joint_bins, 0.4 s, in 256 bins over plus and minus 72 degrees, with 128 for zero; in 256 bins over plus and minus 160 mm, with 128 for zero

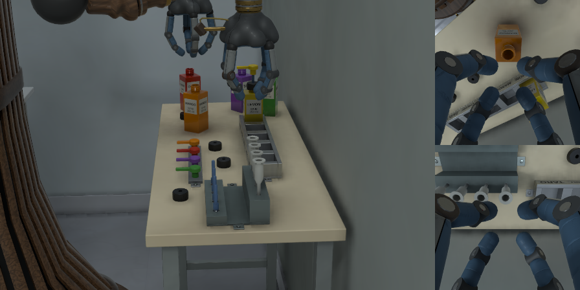R joints 64 27 -84 99 27 -101 -20, 588 -246 254, 1 0 -100, 71 71 0, 41, tips 0 -31 179, 30 0 179, 0 30 179, -30 0 179. L joints -78 -23 60 117 21 -104 -55, 458 242 252, 1 0 -100, -17 99 0, 40, tips 0 30 179, 29 0 179, 0 -29 179, -30 0 179. Torso joints 713. Base. Camera 459 -1734 656, 3 94 -34, 100 -4 -1

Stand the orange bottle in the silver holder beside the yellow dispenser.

129 127 127 129 127 127 128 54 128 128 128 128 128 128 128 128 128 128 128 128 129 127 127 129 129 128 129 52 128 128 128 128 128 128 128 128 128 128 128 128 128 129 128 128
